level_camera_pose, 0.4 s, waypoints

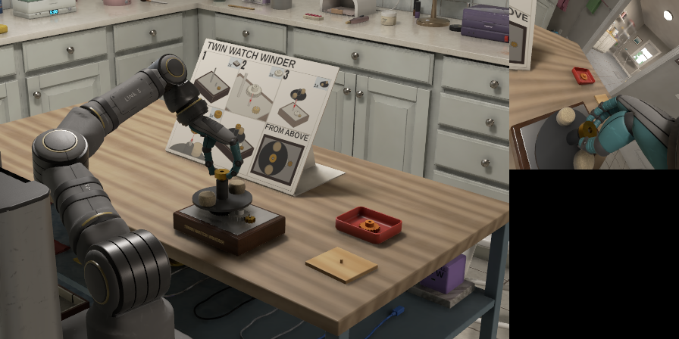R -62 604 1521, 0 100 0, 94 0 -34, 25, tips 12 20 105, 21 58 105, 5 58 106. Base. Camera 732, 0 37 93, 100 0 0
R484651630500600500594500466025t500500500i500500500m500500500 B500500500

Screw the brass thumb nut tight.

R485651630500600500589500546031t500497500i500503500m500503500
